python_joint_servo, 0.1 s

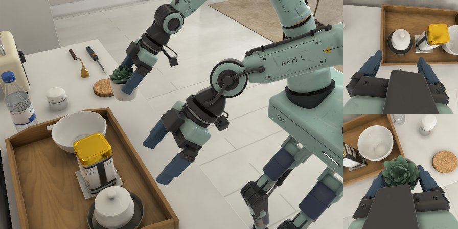R joints -16 15 -30 100 -17 15 7, 494 -334 145, 62 -11 -77, -17 -98 0, 82. L joints -22 33 2 81 -51 33 40, 557 21 174, 63 -11 -77, -18 -98 0, 94. Torso joints 277. Camera 740 427 655, -37 -68 -63, -88 47 0
right.servo_j([-0.275, 0.267, -0.525, 1.744, -0.304, 0.261, 0.115])
right.gripper.move(0.082)
left.servo_j([-0.386, 0.569, 0.034, 1.422, -0.889, 0.573, 0.692])
left.gripper.move(0.094)
torso.move(0.277)

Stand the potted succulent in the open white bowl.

right.servo_j([-0.259, 0.454, -0.477, 1.457, -0.213, 0.378, 0.109])
right.gripper.move(0.072)
left.servo_j([-0.387, 0.569, 0.034, 1.423, -0.889, 0.573, 0.693])
